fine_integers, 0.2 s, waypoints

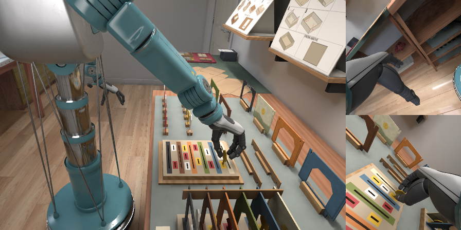R 490 -455 916, 3 -6 -100, 99 -11 4, 14, tips 15 32 124, 21 61 125, 4 62 125. L 144 310 718, -1 0 -100, -100 0 1, 96, tips 15 12 123, 21 -106 124, 4 -106 125. Base. Camera 211 -911 1317, 21 85 -49, 98 -21 5
49036,-45541,91587,22960,20445,-313,1383,1516,3229,12407,2149,6071,12492,393,6154,12540,14443,30969,71755,22144,-22167,-126,9600,1522,1198,12310,2118,-10567,12424,410,-10621,12529,0,0,0

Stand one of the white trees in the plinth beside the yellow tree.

49015,-45293,92606,22958,20443,-313,1388,1526,3235,12405,2147,6052,12497,396,6132,12544,14443,30973,71756,22146,-22167,-126,9600,1522,1198,12310,2118,-10567,12424,410,-10621,12529,1,-11,2
